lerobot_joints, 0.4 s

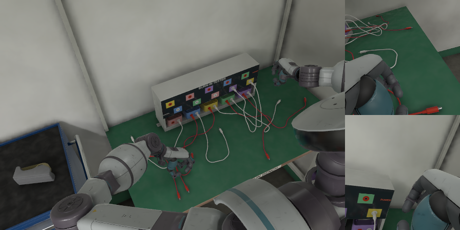R joints 70 79 -79 116 16 -50 101, 684 -456 243, 43 10 -90, 82 -47 34, 7, tips 24 39 133, 26 78 135, 9 55 93. L joints 76 49 -95 97 107 -51 -43, 534 135 44, -28 2 -96, -14 99 6, 7, tips 24 -39 133, 26 -78 136, 9 -54 92. Torso joints 554. Base. Camera -124 405 1190, 64 -25 -73, -43 -90 -8
{"right_j1.pos": 70.2, "right_j2.pos": 79.2, "right_j3.pos": -78.7, "right_j4.pos": 115.8, "right_j5.pos": 15.9, "right_j6.pos": -49.9, "right_j7.pos": 101.0, "right_grip.pos": 6, "right_thumb_x.pos": 24.0, "right_thumb_y.pos": 38.7, "right_thumb_z.pos": 133.4, "right_index_x.pos": 26.5, "right_index_y.pos": 77.8, "right_index_z.pos": 135.2, "right_middle_x.pos": 9.0, "right_middle_y.pos": 54.5, "right_middle_z.pos": 92.7, "left_j1.pos": 75.7, "left_j2.pos": 49.5, "left_j3.pos": -94.7, "left_j4.pos": 97.5, "left_j5.pos": 106.9, "left_j6.pos": -50.9, "left_j7.pos": -43.0, "left_grip.pos": 6, "left_thumb_x.pos": 24.1, "left_thumb_y.pos": -39.0, "left_thumb_z.pos": 133.1, "left_index_x.pos": 26.2, "left_index_y.pos": -77.9, "left_index_z.pos": 135.6, "left_middle_x.pos": 8.8, "left_middle_y.pos": -54.1, "left_middle_z.pos": 92.3, "t1.pos": 554.4, "forward.pos": 0.0, "left.pos": 0.0, "turn_left.pos": 0.0}

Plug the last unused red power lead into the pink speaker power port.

{"right_j1.pos": 70.2, "right_j2.pos": 79.2, "right_j3.pos": -78.7, "right_j4.pos": 115.8, "right_j5.pos": 15.8, "right_j6.pos": -49.9, "right_j7.pos": 101.1, "right_grip.pos": 6, "right_thumb_x.pos": 24.0, "right_thumb_y.pos": 38.9, "right_thumb_z.pos": 133.4, "right_index_x.pos": 26.5, "right_index_y.pos": 77.7, "right_index_z.pos": 135.3, "right_middle_x.pos": 9.0, "right_middle_y.pos": 54.5, "right_middle_z.pos": 92.8, "left_j1.pos": 74.1, "left_j2.pos": 48.3, "left_j3.pos": -94.2, "left_j4.pos": 95.4, "left_j5.pos": 109.3, "left_j6.pos": -55.2, "left_j7.pos": -52.8, "left_grip.pos": 6, "left_thumb_x.pos": 24.2, "left_thumb_y.pos": -39.1, "left_thumb_z.pos": 133.0, "left_index_x.pos": 26.2, "left_index_y.pos": -77.8, "left_index_z.pos": 135.5, "left_middle_x.pos": 8.8, "left_middle_y.pos": -54.2, "left_middle_z.pos": 92.5, "t1.pos": 554.4, "forward.pos": 0.0, "left.pos": 0.0, "turn_left.pos": 0.0}
